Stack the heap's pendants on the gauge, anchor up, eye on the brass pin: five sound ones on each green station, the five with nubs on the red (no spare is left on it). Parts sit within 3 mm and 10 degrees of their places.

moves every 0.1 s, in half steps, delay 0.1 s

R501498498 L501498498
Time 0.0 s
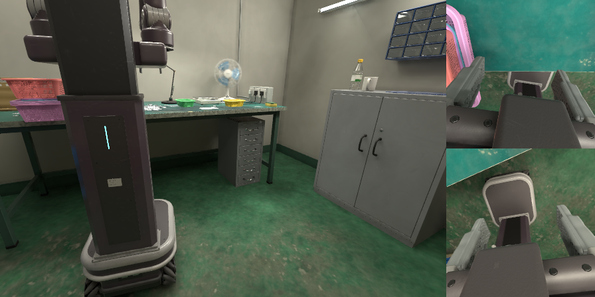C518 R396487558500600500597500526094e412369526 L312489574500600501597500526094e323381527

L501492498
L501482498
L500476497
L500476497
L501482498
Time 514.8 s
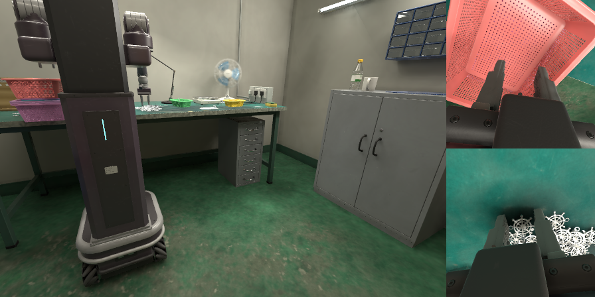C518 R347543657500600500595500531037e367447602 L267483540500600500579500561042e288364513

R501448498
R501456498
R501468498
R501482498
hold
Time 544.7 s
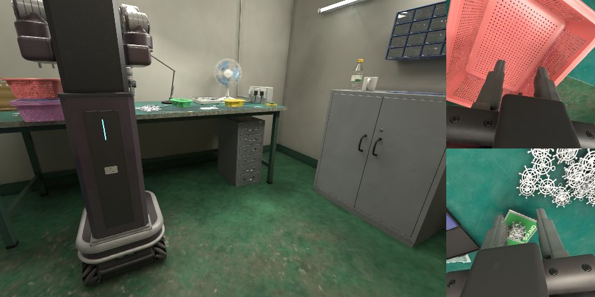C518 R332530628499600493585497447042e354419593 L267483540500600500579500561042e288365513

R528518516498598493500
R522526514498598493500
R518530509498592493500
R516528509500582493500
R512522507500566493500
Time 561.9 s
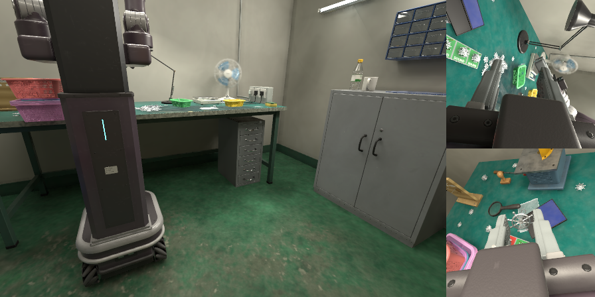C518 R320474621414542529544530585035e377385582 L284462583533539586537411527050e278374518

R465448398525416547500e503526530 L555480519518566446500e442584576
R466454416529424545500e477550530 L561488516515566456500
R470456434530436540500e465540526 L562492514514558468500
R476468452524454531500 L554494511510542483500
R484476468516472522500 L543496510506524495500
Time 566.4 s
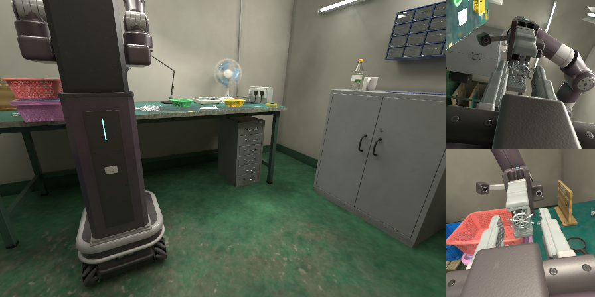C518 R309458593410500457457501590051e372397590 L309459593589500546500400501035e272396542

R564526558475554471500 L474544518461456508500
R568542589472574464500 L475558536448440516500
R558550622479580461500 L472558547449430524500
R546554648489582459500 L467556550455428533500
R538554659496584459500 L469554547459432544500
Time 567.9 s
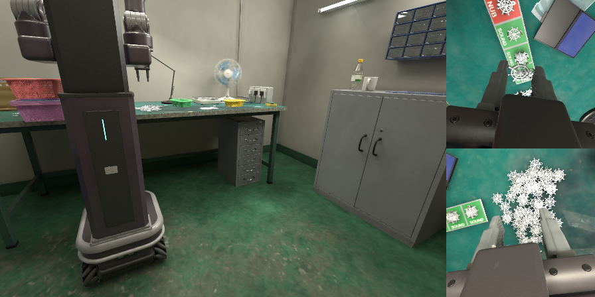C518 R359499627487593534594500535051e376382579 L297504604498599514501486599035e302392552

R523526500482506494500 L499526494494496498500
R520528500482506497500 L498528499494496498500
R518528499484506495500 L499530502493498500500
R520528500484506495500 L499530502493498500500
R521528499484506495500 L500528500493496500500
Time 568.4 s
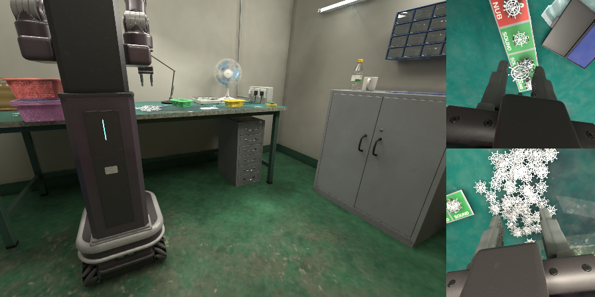C518 R365507627494598518596500529051e377388586 L297512604499600506497494600035e301400557

R522552501482506494500 L498550499494496498500
R526584505479510494500 L499580502496498499500
R522584507485510496500 L498580503496500499500
R514556505494506498500 L499554502
R507526500498502499500 L498524496
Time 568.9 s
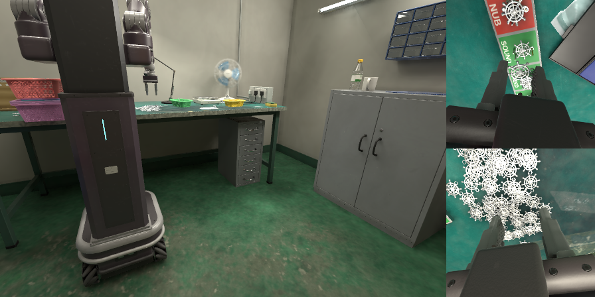C518 R371523629499600501598501522051e379404597 L296528605500600499495501600035e301416562

R504506495 L499506494
hold
hold
hold
hold
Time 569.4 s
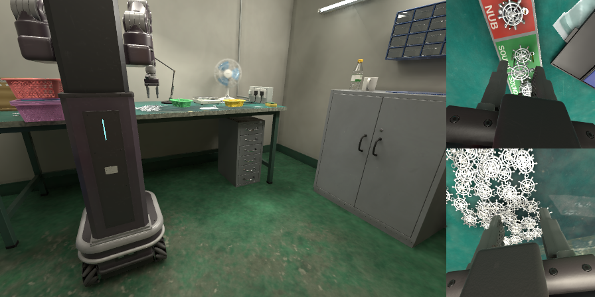C518 R372527629500600500598500521051e379407598 L296532605500600500495500600035e300419563

hold
R497496498
hold
hold
hold
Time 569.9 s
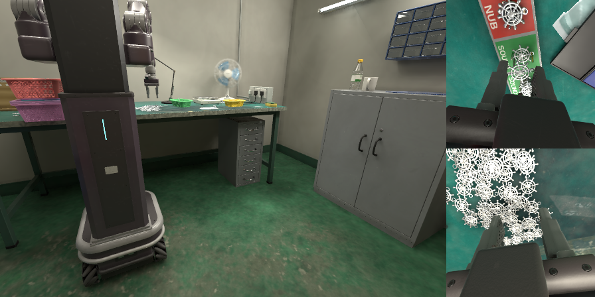C518 R372527629500600500598500521051e379407598 L296532605500600500495500600035e300419563

L498500499500498500500
L498500499500496500500
L498502499
L497506498
L494506498
L494506498
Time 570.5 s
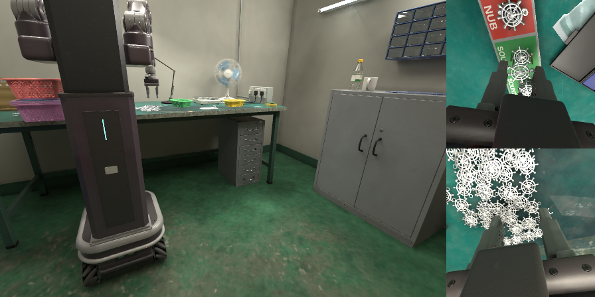C518 R372527629500600500598500521051e379407598 L296533605500600500493500600035e300420563

L494506498
L494506498
L497506498
L500508497
L501508498
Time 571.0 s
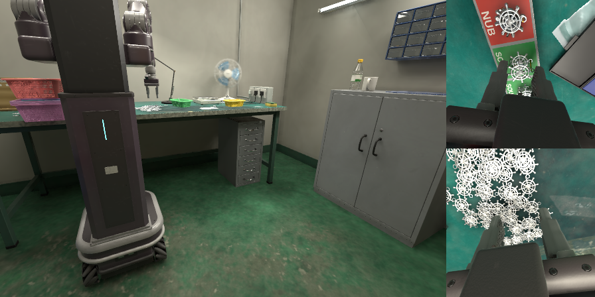C518 R372527629500600500598500521051e379407598 L294535605500600500493500600035e299422563

L501508498
L500510497
L500510497
L500508497
L500508497
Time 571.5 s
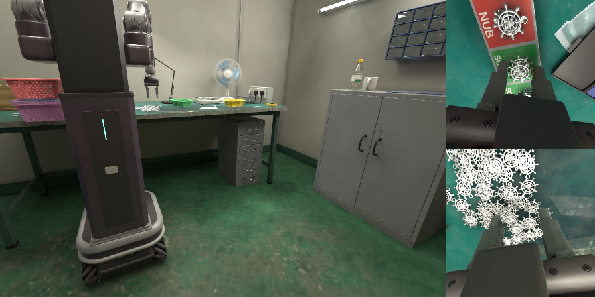C518 R372527629500600500598500521051e379407598 L295538605500600500493500600035e299424564

L500510497
L500510497
L500506497
L498502499
hold
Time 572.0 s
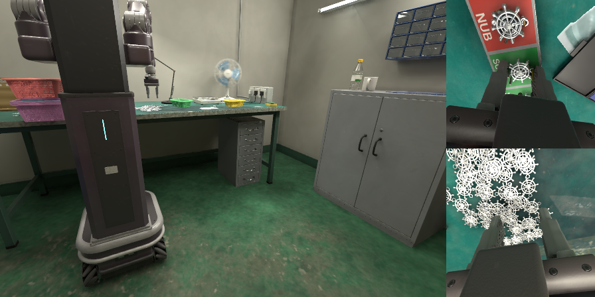C518 R372527629500600500598500521051e379407598 L295541605500600500493500600035e299427564

hold
R500498497500500500488 L500498497500498500510
L501498498500498500507
hold
L500500497
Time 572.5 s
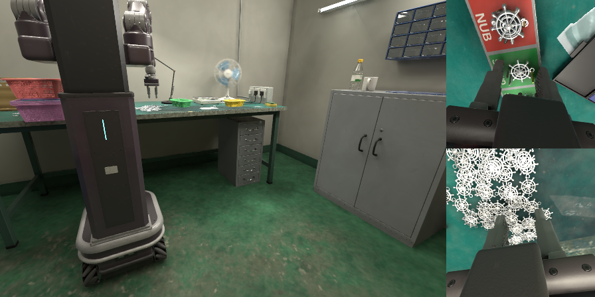C518 R372527629500600500598500521039e379407598 L295541605500600500492500600045e299427564

L500498497
L500486497
L500468497
L500458497
L500456497
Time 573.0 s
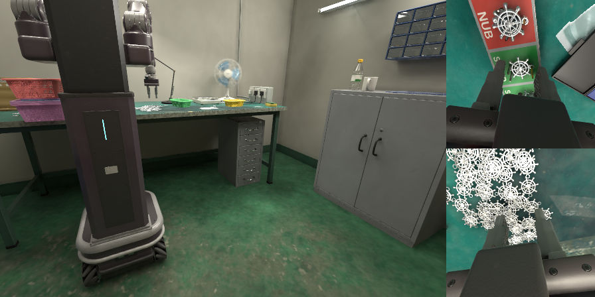C518 R372527629500600500598500521039e379407598 L295538605500600500492500600042e299424564

L498442499
L498424499500502500500
L500402497500510500500
L500386497500520500500
R501498496500508500500 L500378497498528499500
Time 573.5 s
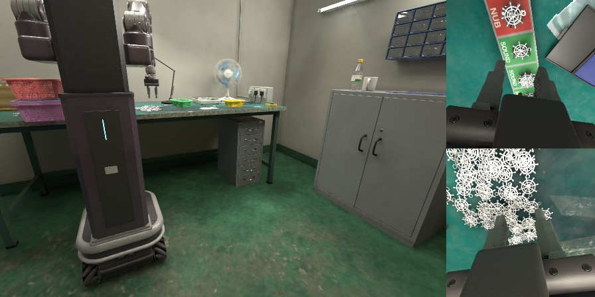C518 R372527629500600500598500521039e379407598 L295520605500600500496500600042e300409560

R505502494500522500500 L498376499498532499500
R513512490501546498500 L496380489497532500500
R522520487501572498500 L491388476499534502500
R525522484501586498500 L477418445498534499500
R526522482500590500500 L460458410498534499500
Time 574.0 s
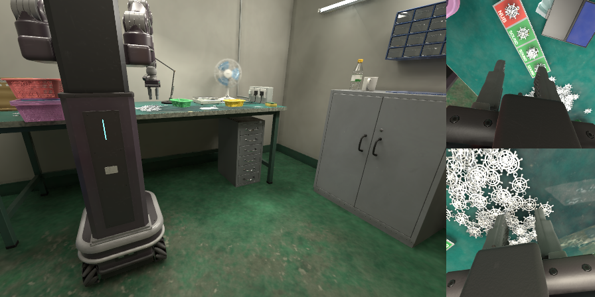C518 R375530628500600500599500488039e380409599 L294488603499600501524499597042e301386549

R526522482503590500500 L452484388498534499500
R526522482501590498500 L448494383497534500500
R526522482500590500500 L448498383497534500500
R526524485501590498500 L451500383498534499500
R524522485501582498500 L453498384500534500500
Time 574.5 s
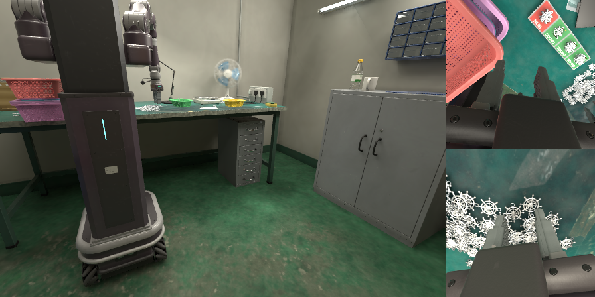C518 R382536623500600500557500418039e385413600 L282483575500600501553499585042e295372532

R521518486501572498500 L451498383499534502500
R516512489502556501500 L455500391497532500500
R510508493502536501500 L460500404497528500500
R505504496501518498500 L469500429497520500500
L481500453499512502500
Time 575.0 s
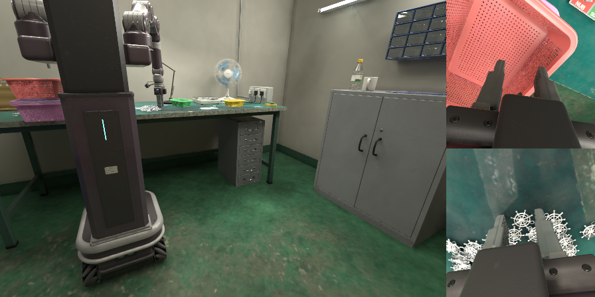C518 R387541621500600500501500400039e389417601 L270483547500600501575499566042e289366516

R500498497500500500500 L489500474499508502500
hold
hold
R500498500 L500498497
hold
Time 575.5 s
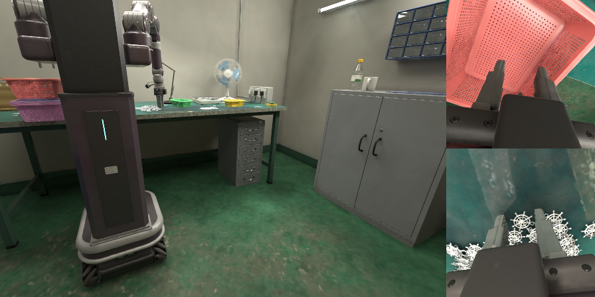C518 R387542621500600500498500400039e389417601 L267483541500600500580500561042e288365513

hold
hold
L500500497
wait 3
R501502498
R501506498
R501508498
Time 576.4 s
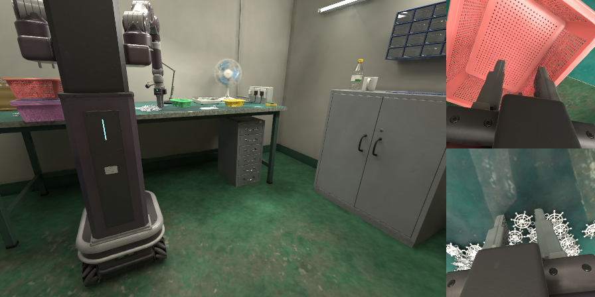C518 R387542621500600500498500400039e389418601 L267483540500600500580500561042e288365513

R501508498
R501506498
R500506497
R500506497
R501506498
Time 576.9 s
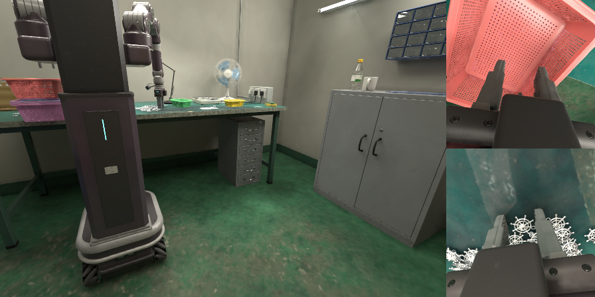C518 R388544621500600500498500400039e389420602 L267483540500600500580500561042e288365513

R501504498
hold
R498500499
hold
R501498498
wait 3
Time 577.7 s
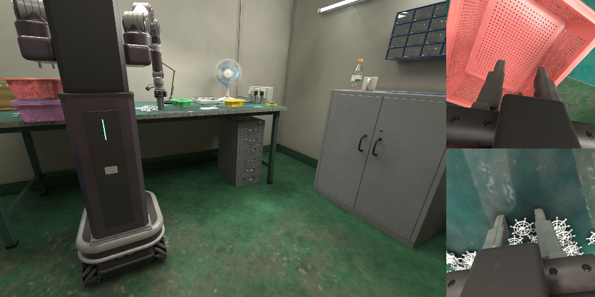C518 R388546621500600500498500400039e389421602 L267483540500600500580500561042e288365513

hold
hold
R498498499500500500491
hold
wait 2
R501498498500500500494
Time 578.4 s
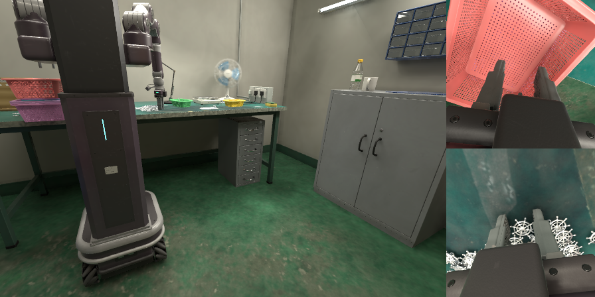C518 R387546621500600500498500400034e389421602 L267483540500600500580500561042e288365513

R501494498
R501488498
R500474497
R500460497
R500450500
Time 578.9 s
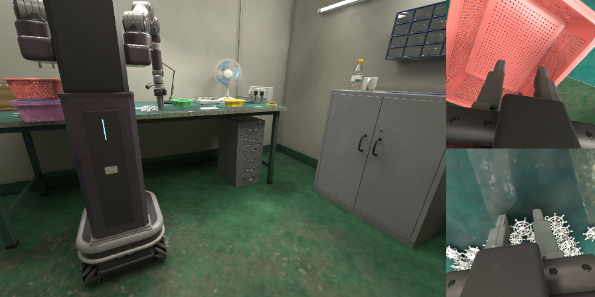C518 R388542621500600501498501400034e389419601 L267483540500600500580500561042e288365513

R501448498
R500458497
R498472499
R500484500
hold
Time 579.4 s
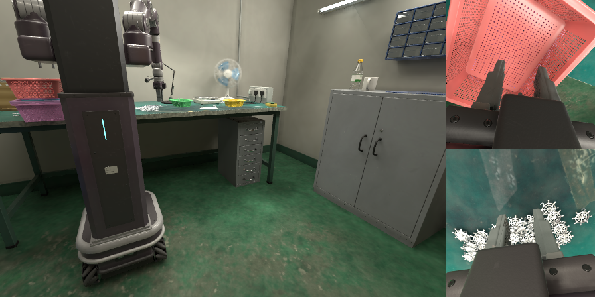C518 R387531621500600500498500400034e389408598 L267483540500600500580500561042e288365513

hold
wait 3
R501500498
hold
hold
R491498496502488501500
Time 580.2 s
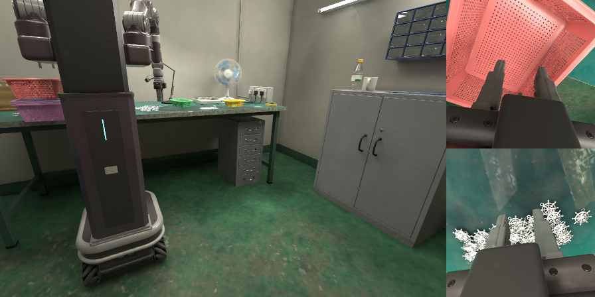C518 R388531621500600500498500400034e389408598 L267483540500600500580500561042e288365513

R475498493502470501500
R451498488500442500500
R431498485500420500500
R424498485499410502500
R422498484499406502500
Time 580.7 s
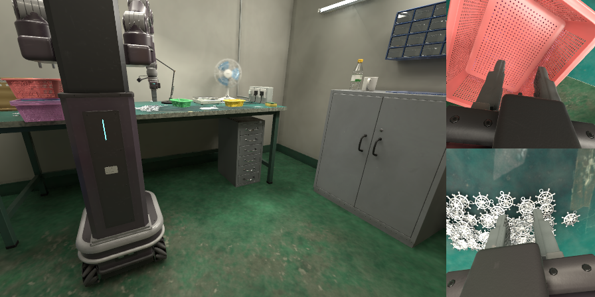C518 R376531618500600501545500411034e381408597 L267483540500600500580500561042e288365513

R422498484499406502500
R422498484499406502500
R422498484499406502500
R422500484499406502500
R424500485499408502500
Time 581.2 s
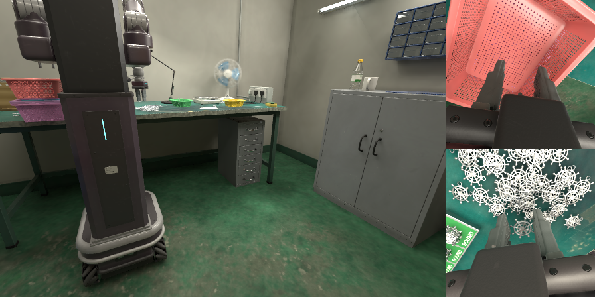C518 R355531614500600500598500479034e366408593 L267483540500600500580500561042e288365513

R424500485499408502500
R424498485499406502500
R422498484499406502500
R425498483499406502500
R425500483499406502500
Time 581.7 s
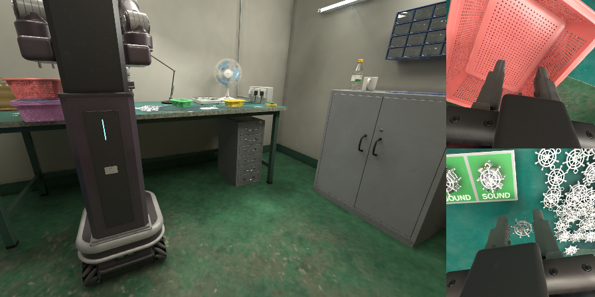C518 R333532610501600499579500562034e352411587 L267483540500600500580500561042e288365513

R424500485500408503500
R424500485500408503500
R422498486499406502500
R424498485499406502500
R424498485499406502500
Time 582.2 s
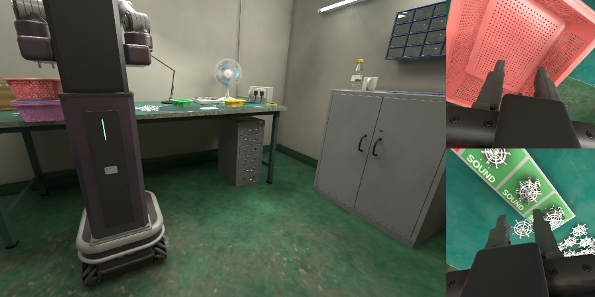C518 R312532606501600499502501600034e340416580 L267483540500600500580500561042e288365513

R426500484499408502500
R435500486499416502500
R443500489500430503500
R460502493500450503500
R481504496500468503500
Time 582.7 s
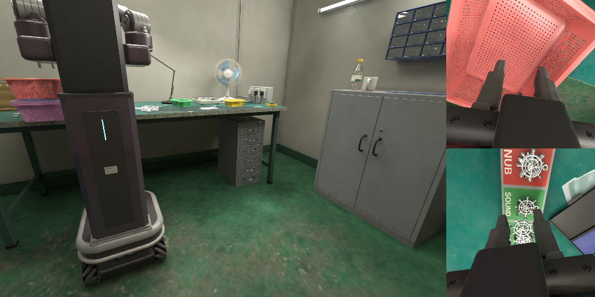C518 R294532602501600500433501574034e332423574 L266483540500600500580500561042e288365513

R495502496500486500500
R500498500500496500500
R503498500
hold
hold
hold
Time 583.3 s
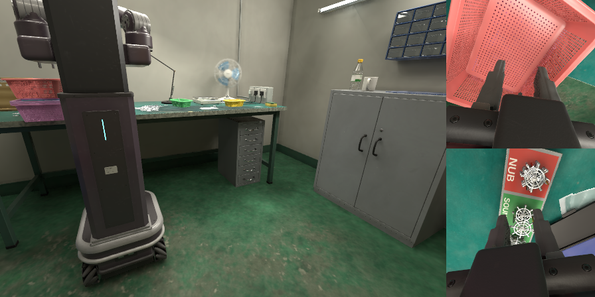C518 R292533602501600500426501567034e331425573 L266483540500600500580500561042e288365513

hold
R504498501
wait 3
R501498498
R500498497
R498500496502500501500
R500504497
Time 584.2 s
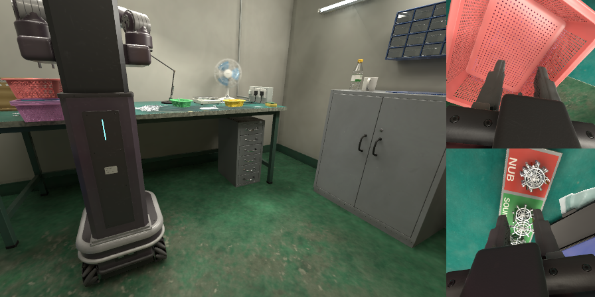C518 R292533602501600500426501567034e331425573 L266483540500600500580500561042e288365513

R500506497
R500506500
R501506498
R501508498
R501508498
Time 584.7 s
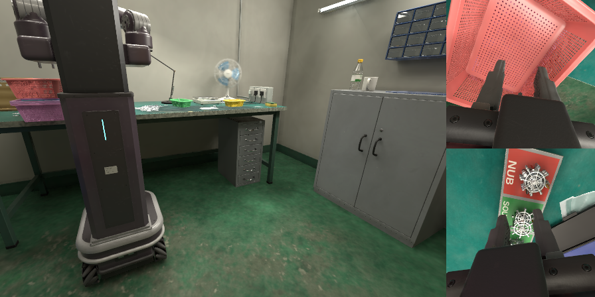C518 R291535601501600500426500567034e330427573 L266483540500600500580500561042e288365513

R503506500
R503506500
R503508500
R501508498
R501506498
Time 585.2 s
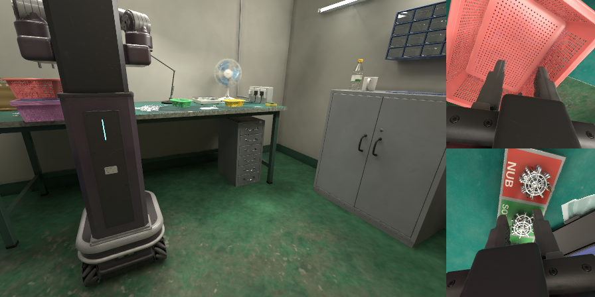C518 R292538601501600500426500567034e330429573 L266483540500600500580500561042e288365513

R503504500
R503506500
R501506498
R501504498
hold
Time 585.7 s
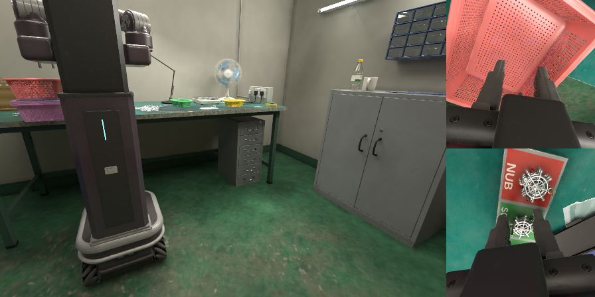C518 R291540601501600500426500567034e330432573 L266483540500600500580500561042e288365513

hold
R503498500
hold
hold
R503498500500500500510
R501498498500500500505
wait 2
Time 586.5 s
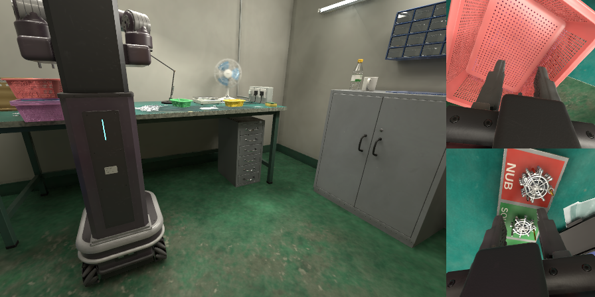C518 R291540601501600500426500567040e330432573 L266483540500600500580500561042e288365513

R503490500
R503474500
R503462500
R503460500
R510464497500504500500
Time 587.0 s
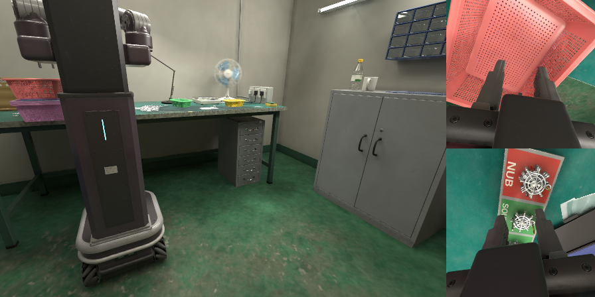C518 R291535601500600500426500567039e330428573 L266483540500600500580500561042e288365513

R524474495500510500500
R555484494500522500500
R597492491499540502500
R625496487499552502500
R636498486498554499500
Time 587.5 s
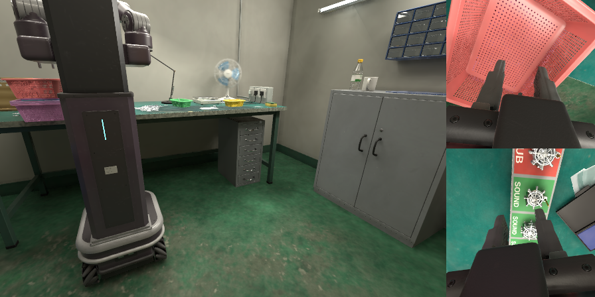C518 R303530600500600500438499579039e335416575 L266483540500600500580500561042e288365513

R638500484500554497500
R635502484501556498500
R632502485500556500500
R632500485498556499500
R636500486500556497500e573486543 Le501500498
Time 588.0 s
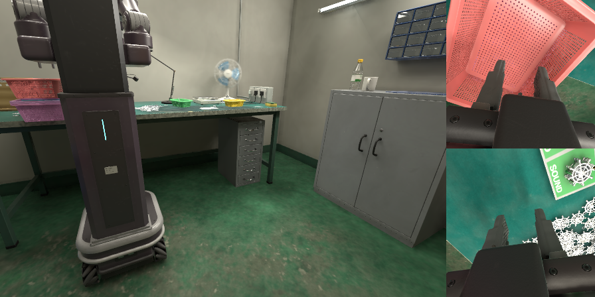C518 R339530597499600501485499599039e352406582 L266483540500600500580500561042e288365513

R635502484501554498500e579492548 Le502502497
R616518485500552500500
R586548490500546500500
R555560494498536499500
R531548496500524497500
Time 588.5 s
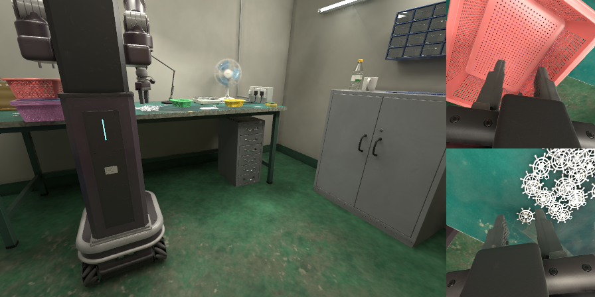C518 R371535594499600501533500594039e372408593 L267483540500600500580500561042e288365513

R514526498501514498500
R504510498
hold
hold
R501498498
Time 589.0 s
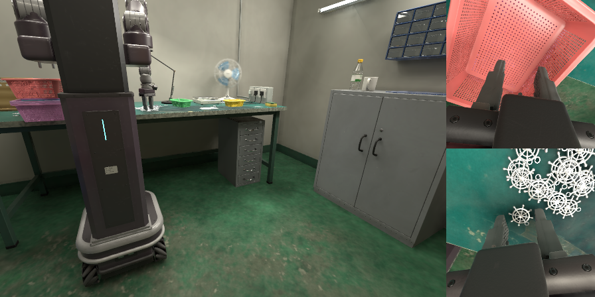C518 R375542594500600500545500589039e375415596 L267483540500600500580500561042e288365513

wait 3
R498500499
hold
hold
R501498498
hold
R501502498
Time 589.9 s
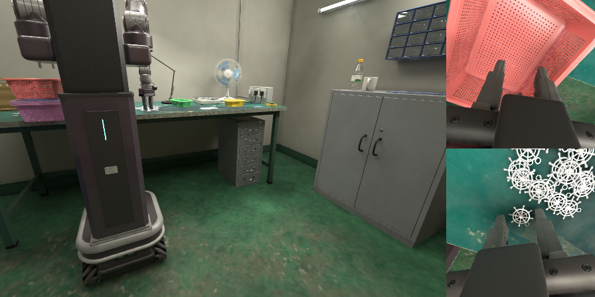C518 R375542594500600500545500589039e374415595 L267483540500600500580500561042e288365513

R503504500
R503506500498500499500
R501506498
R500508497
R500508497
